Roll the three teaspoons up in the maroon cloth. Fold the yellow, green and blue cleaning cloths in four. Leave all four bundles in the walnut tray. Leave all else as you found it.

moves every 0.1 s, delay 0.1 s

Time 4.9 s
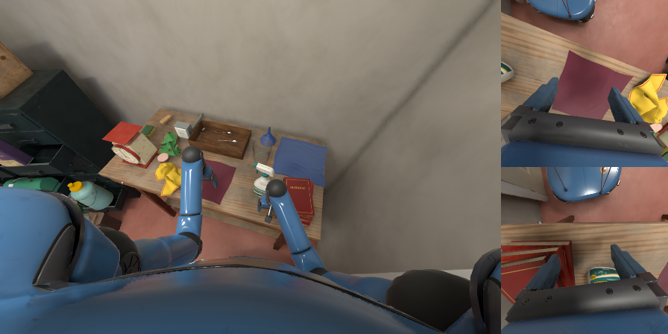C557 R517698316500600500401500511094e546652242 L438684344500600500401500511094e441650268

hold
R498498498501500500500
R496494496503500500500
R491487491505500499500
R485480485508500499500
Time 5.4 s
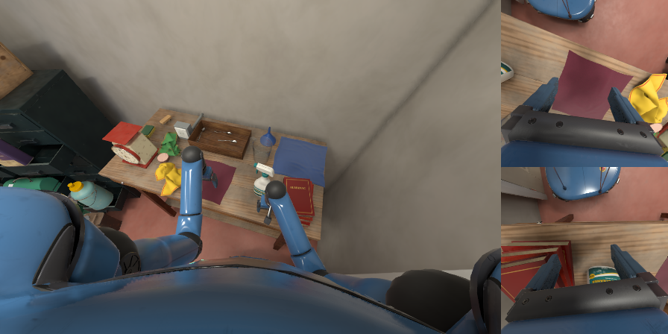C557 R516696314500600503401500511094e546652241 L438684344500600500401500511094e441650268

R482477482511500499500
R481476481511500499500
R481475481511500499500
R482475482511500499500
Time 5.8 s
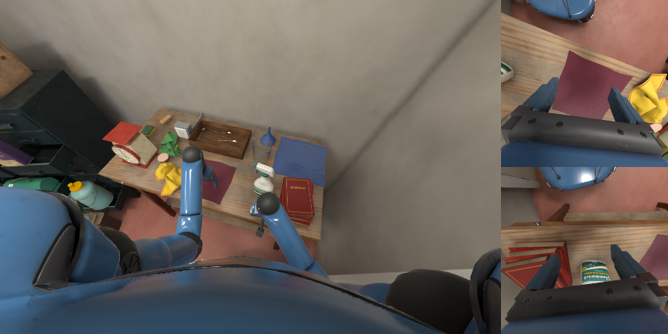C557 R507684305502598522401500511094e551653233 L438684344500600500401500511094e441650268

R485481486508500499500
R490488491505500499500
R495493495503500500500
hold
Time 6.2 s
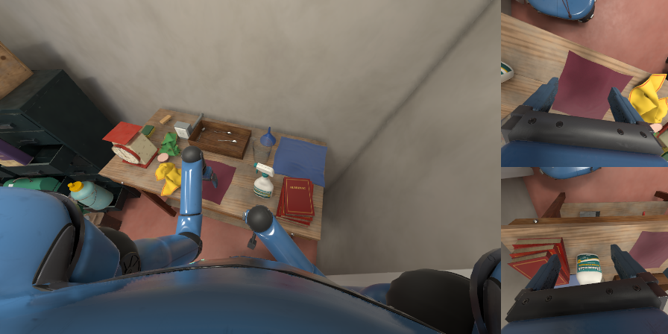C557 R502678301504595531401500511094e552653231 L438684344500600500401500511094e441650268

R500500499
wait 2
B500502498
B501508492
B502516483
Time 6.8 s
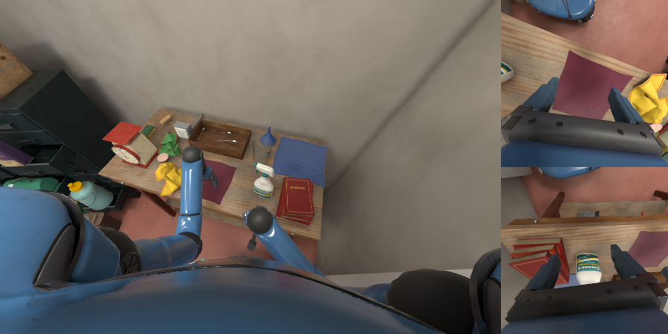C557 R502677300503595531401500511094e552653231 L438684344500600500401500511094e440650268

B503524475
B504531468
B506538461
B507543454
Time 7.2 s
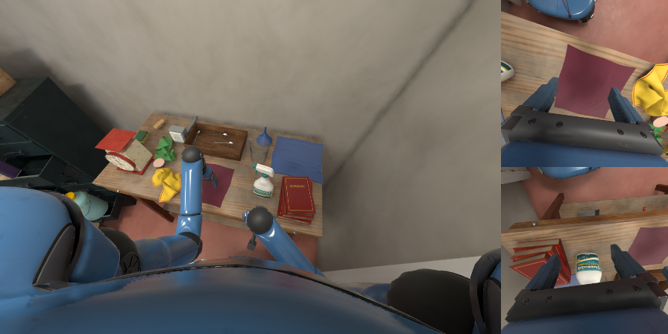C557 R502677301503595531401499511094e550653231 L438684344500600500401500511094e439650270

B508548449
B509552445
R500500501 B509555441
B510556440
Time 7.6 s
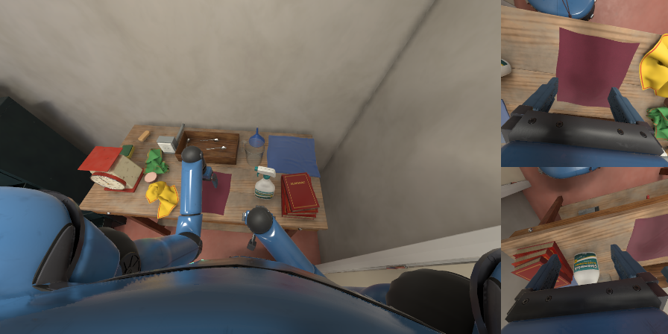C557 R502677301503595531401500511094e549653230 L438684344500600500401500511094e438650270

B510558439
B510558439
B509556440
B509554442
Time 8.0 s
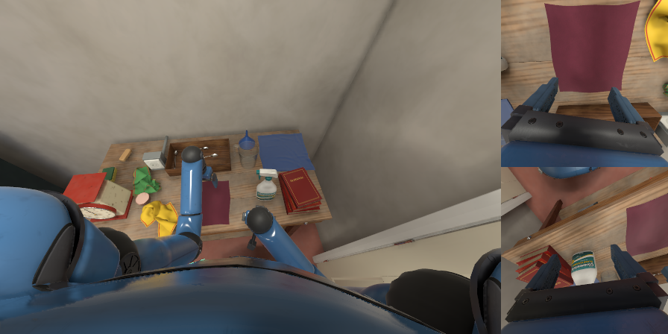C557 R502677301503595531401500511094e550653231 L438684344500600500401500511094e439650270

B508551446
B508546451
B507541457
B505535463
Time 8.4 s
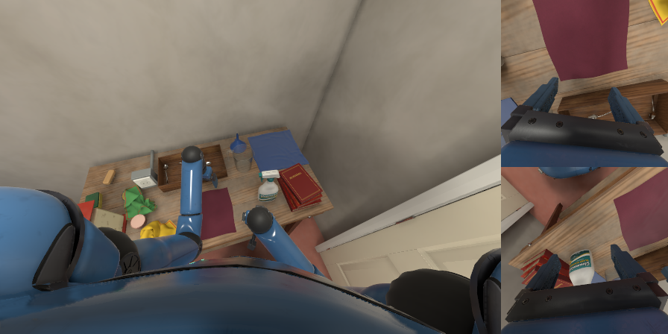C557 R502677301503595531401500511094e552653231 L438684344500600500401500511094e440650269

B504528470
B503521477
B501513485
B500505494
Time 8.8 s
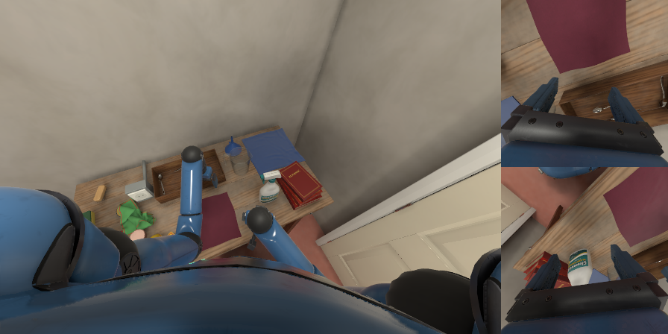C557 R502677300503595531401500511094e553653230 L438684344500600500401500511094e441650268

hold
hold
hold
hold
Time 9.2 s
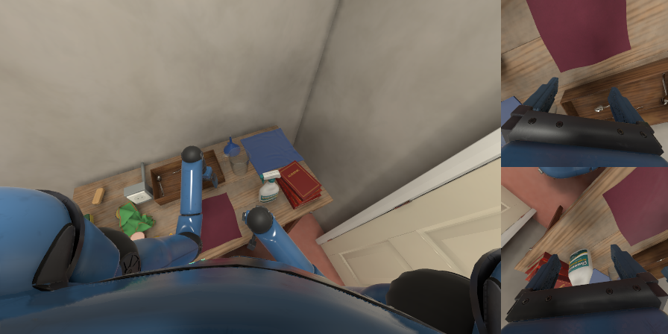C557 R502677301503595531401500511094e552653231 L438684344500600500401500511094e440650268

hold
hold
hold
hold
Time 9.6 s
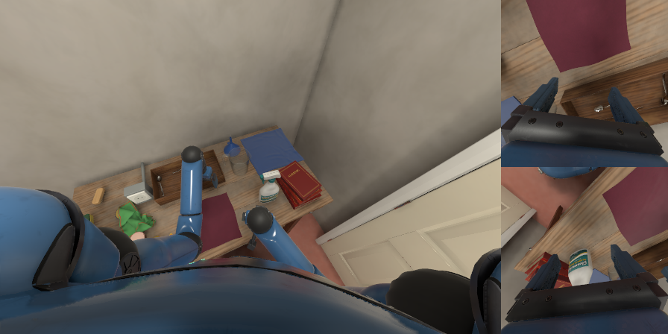C557 R502677300503595531401500511094e553653231 L438684344500600500401500511094e441650268

L498499503500502500460
L494499507500505500460
L489499513500510500460
L485498519500514500500
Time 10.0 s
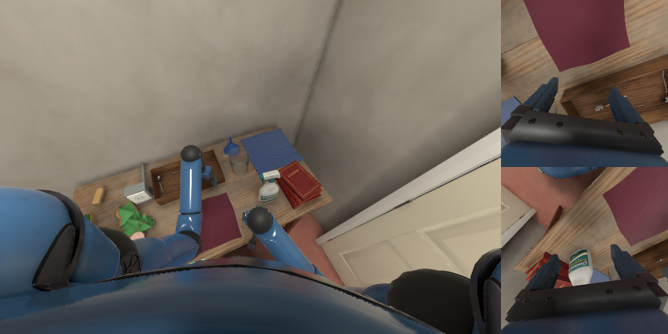C557 R502677301503595531401500511094e552653231 L436684346500600500401500517094e440650271

L483498520500515500460
L483497521500515500460
L483497521500515500473
L483497520500515500500
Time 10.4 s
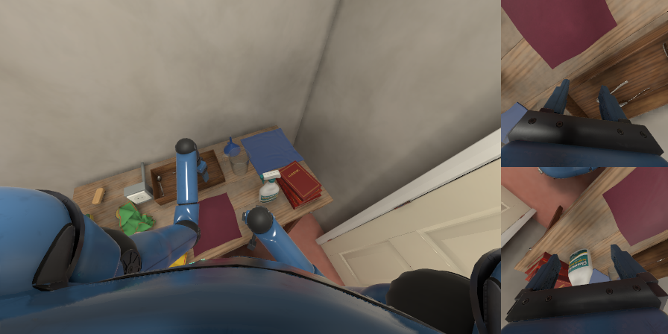C557 R502677300503595531401500511094e553653231 L430683354500600500407500537048e438647278

L483497520501515501500
L483498520501515501500
L483498520500516500500
L483497521500516500500
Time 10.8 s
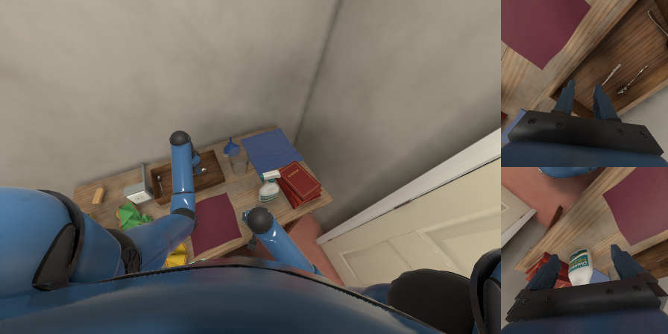C557 R502677301503595531401500511094e553653231 L421682364500600500420500560036e434642289

L483497521500515500500
L483498520500515500500
L483497520501515500500
L484497519501514500500
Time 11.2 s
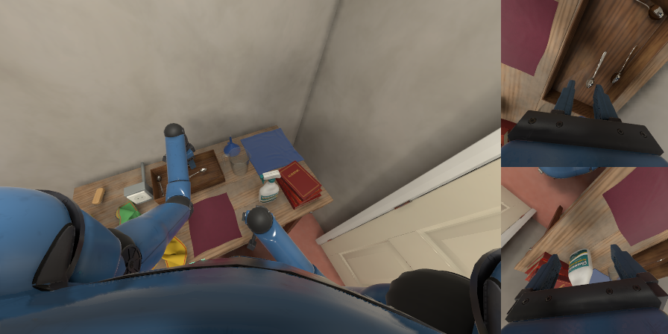C557 R502677301503595531401500511094e553653231 L414681372500600499435501576036e431638296

L488498514500511500500
L493499509500507501500
L497499504
hold
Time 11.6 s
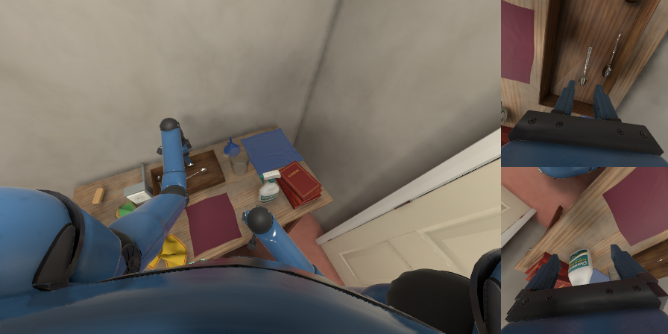C557 R502677300503595531401500511094e553653231 L409680379500600500449500586036e428633302

hold
hold
L500500500
R500504500e500504500 L500504500e500505500
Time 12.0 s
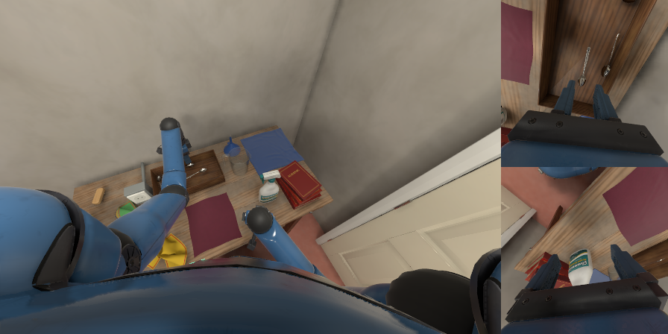C557 R502677301503595531401500511094e553653231 L408680379500600500449500586036e428633303

R500512500e500512500 L500511500e500512500
R500519500e500518500 L500519500e500519499
R500523500e501520499 L500524500e500521499
R500524500e502520499 L500525500e500521499
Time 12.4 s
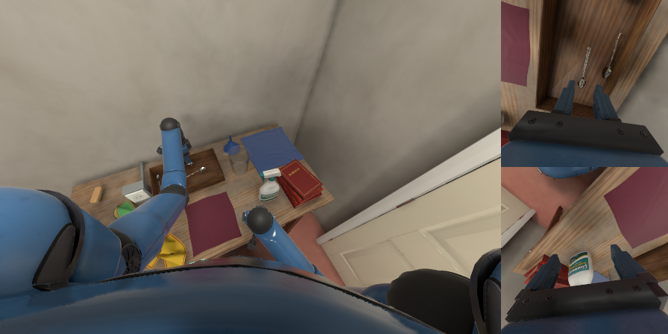C557 R502678301503595531401500511094e553654231 L408681379500600500449500586036e428634303

R500523500e501520499 L500522500e500521499
R500520500e500520500 L500520500e500521499
R500519500e500520500 L500519500e500520500
R500518500e500520500 L500518500e500520500
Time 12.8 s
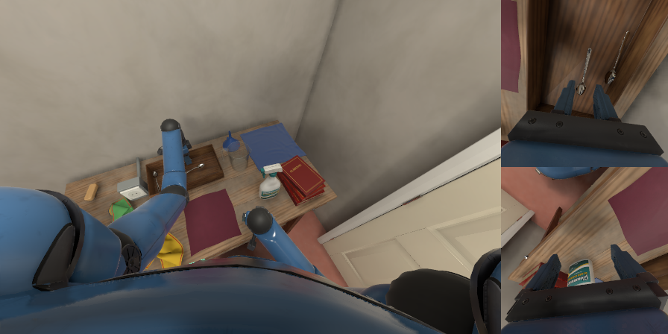C557 R502679301503595531401500511094e553652230 L408682379500600500449500586036e428633302

R500517500e499520501 L500517500e500520500
R500514500e498520502 L500514500e500520500
Re499513502 Le500512500
L500501500
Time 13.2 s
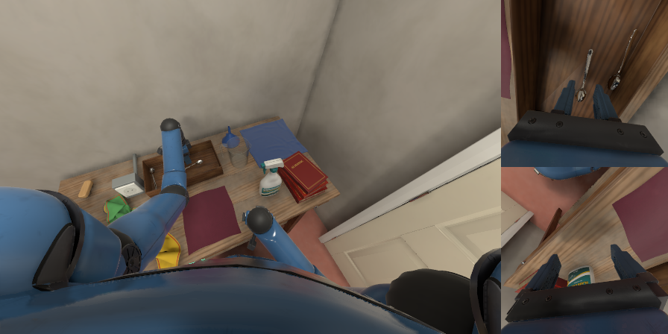C557 R502678301503595531401500511094e553653231 L408680379500600500449500586036e428633303

R500500499
hold
hold
L500503500500500500494
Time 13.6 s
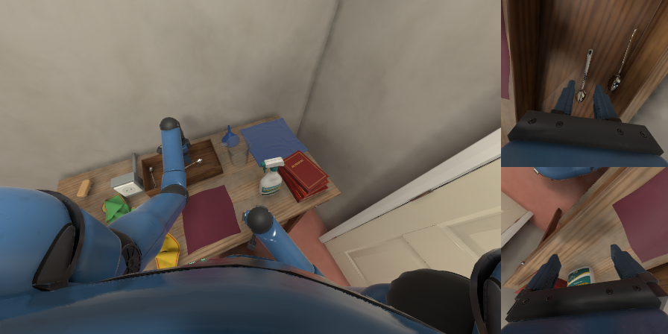C557 R502677301503595531401500511094e553653231 L408680380500600500449500586036e428633303

L501507500
L501512501
L501516501501501499500
L501519501
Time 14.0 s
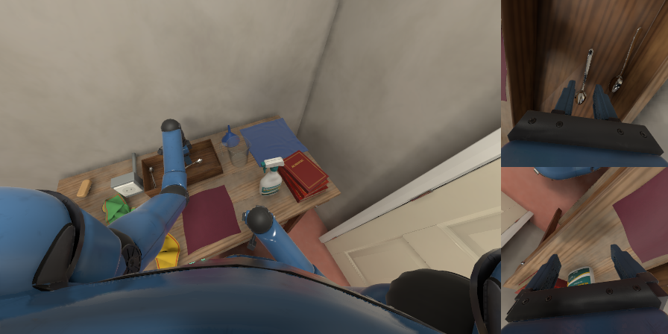C557 R502677301503595531401500511094e553653231 L409683380500600500449500586030e428633303

L501519501
L501513501
L501507500
L501503500
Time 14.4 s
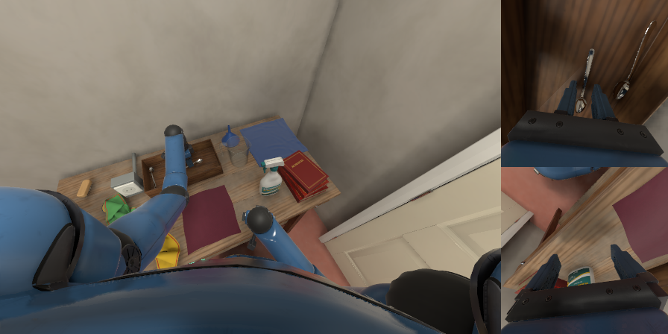C557 R502677300503595531401500511094e553653231 L409691380501600500450500586030e428633302

hold
hold
L500500500
L500501500
L500502500
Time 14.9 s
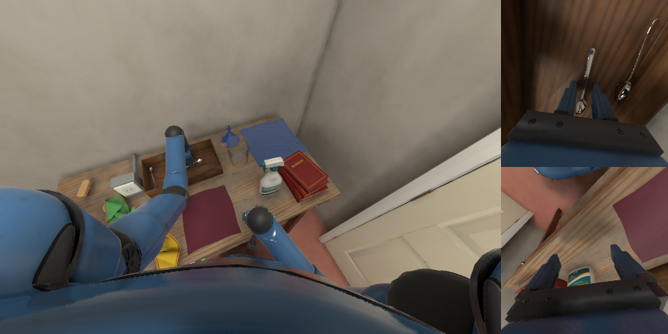C557 R502677301503595531401500511094e553653231 L409692380500600501450500586030e428633302

L500502500
L500502500
L500502500
L500502500
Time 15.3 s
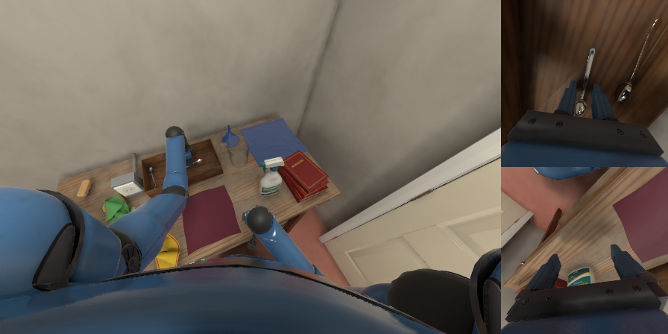C557 R502677301503595531401500511094e553653231 L409693380500600501450500586030e428633302

L500503500
L500503500
L500502499
L500502500
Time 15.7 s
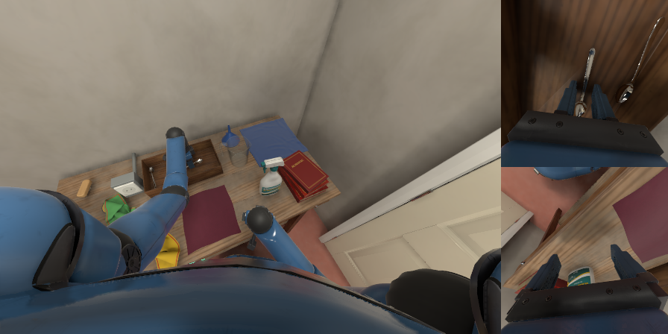C557 R502677301503595531401500511094e553653231 L409694380500600501450500586030e428633302

L500502500499500501500
L500502500
L500502500500500500500
L499502500
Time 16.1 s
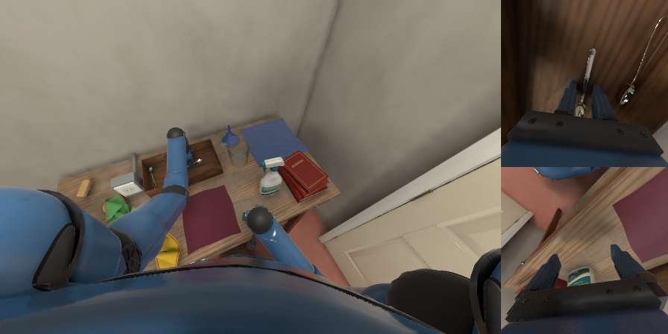C557 R502677301503595531401500511094e553653231 L409695380500600500450500586030e428632303

hold
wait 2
L500502500500500500470
L500501500
hold
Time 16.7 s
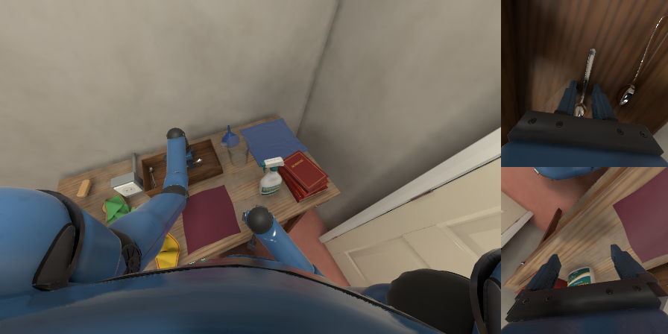C557 R502677301503595531401500511094e553653231 L409695381500600500450500587030e428633303

hold
hold
hold
hold
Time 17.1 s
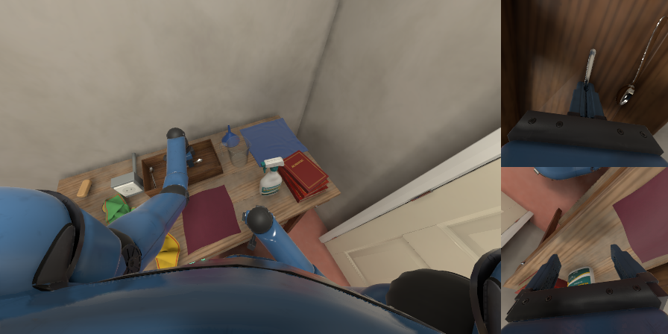C557 R502677301503595531401500511094e553653231 L409695381500600500450500587005e428632303

L500501499
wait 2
L500496498
L501489497502500501500
L503477496505501502500
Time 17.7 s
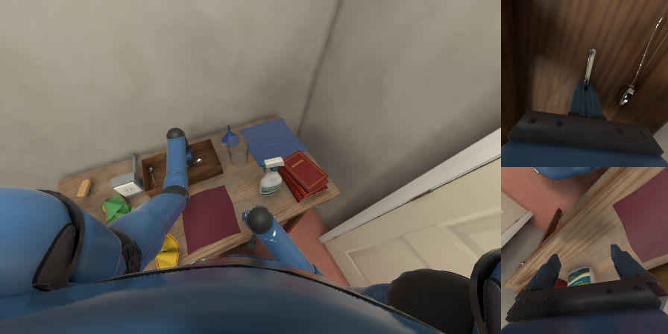C557 R502677300503595531401500511094e553653231 L409695380500600500450500587005e428633302

L505469493507501503500
L506467490509501505500
L507469487510502505500
L509473483510502505500
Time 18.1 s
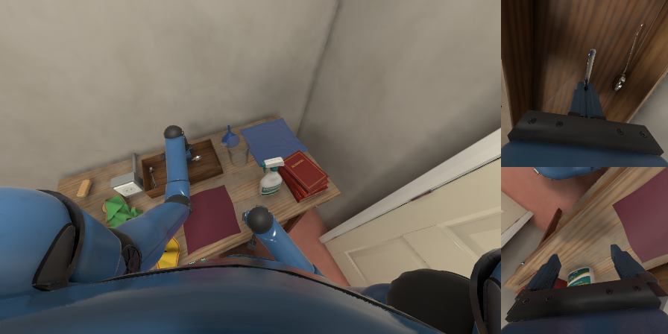C557 R502677301503595531401500511094e553653231 L411681377494599513452485586005e432641291

L511478480509502505500
L514486476507502504500
L516493473505502502500
L517498470503502502500
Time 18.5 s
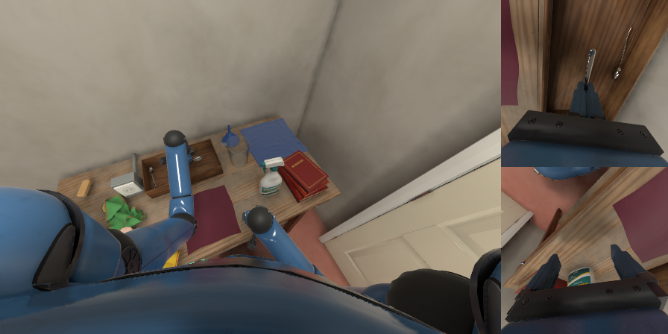C557 R502677301503595531401500511094e553653231 L417673367488596526456471585005e437648277

L517500468502502502500
L518501468501502501500
L517502469500502500500
L517506469498502499500
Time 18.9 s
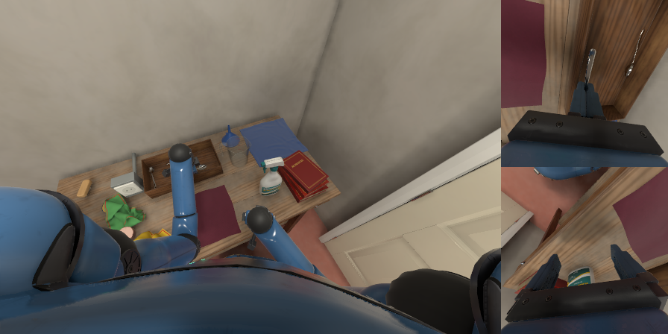C557 R502677301503595531401500511094e553653231 L424672355487595529459468585005e439651265

L517511469495501499500
L517514469493501498500
L517516469492502497500
L516518471491502496500
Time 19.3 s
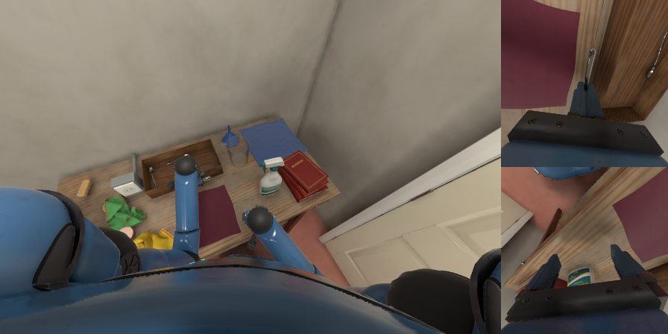C557 R502677301503595531401500511094e553653231 L432678339490597522461475589005e441653251

L515520473490501495500
L513525478489501495500
L510528483489501495500
L506522490491501496500
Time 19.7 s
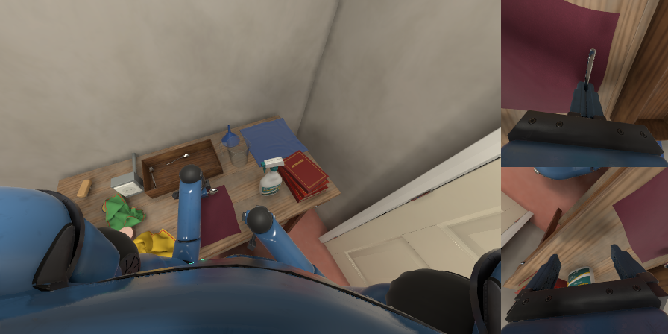C557 R502677301503595531401500511094e553653231 L438686329496599509461490592005e441653248

L503514495494500498500
L501506498
hold
hold
